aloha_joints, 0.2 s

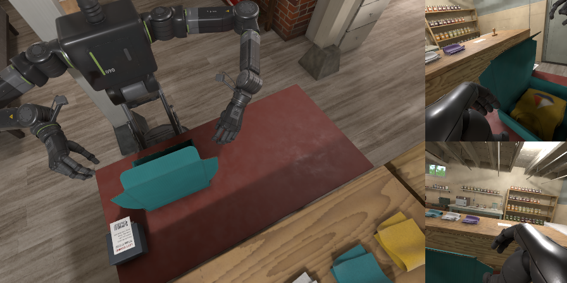R joints 78 70 -73 136 27 -53 100, 471 -171 350, 50 49 -72, 86 -18 48, 42, tips 15 18 125, 23 76 126, 7 75 126, -10 40 66, -22 39 60. L joints 89 72 -97 101 127 -40 -15, 459 242 227, -13 -48 -87, -84 51 -16, 44, tips 15 -18 124, 21 -75 126, 1 -78 127, -12 -76 121, -28 -78 109. Torso joints 338. Base. Camera 853 83 932, -45 16 -88, 42 91 -5
[1.558, 1.261, -1.685, 1.771, 2.223, -0.698, -0.268, 0.46, 0.015, -0.018, 0.124, 0.021, -0.075, 0.126, 0.001, -0.078, 0.127, -0.012, -0.076, 0.121, -0.028, -0.078, 0.109, 1.362, 1.223, -1.269, 2.376, 0.476, -0.931, 1.745, 0.44, 0.015, 0.018, 0.125, 0.023, 0.076, 0.126, 0.007, 0.075, 0.126, -0.010, 0.040, 0.066, -0.022, 0.039, 0.060, 0.338, 0.000, 0.000, 0.000]

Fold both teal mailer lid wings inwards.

[1.596, 1.264, -1.695, 1.762, 2.182, -0.665, -0.090, 0.46, 0.015, -0.018, 0.124, 0.021, -0.076, 0.126, 0.001, -0.078, 0.127, -0.013, -0.076, 0.121, -0.027, -0.078, 0.109, 1.392, 1.269, -1.275, 2.286, 0.692, -0.815, 1.634, 0.44, 0.015, 0.018, 0.125, 0.023, 0.076, 0.126, 0.007, 0.075, 0.126, -0.010, 0.040, 0.066, -0.021, 0.039, 0.060, 0.338, 0.000, 0.000, 0.000]
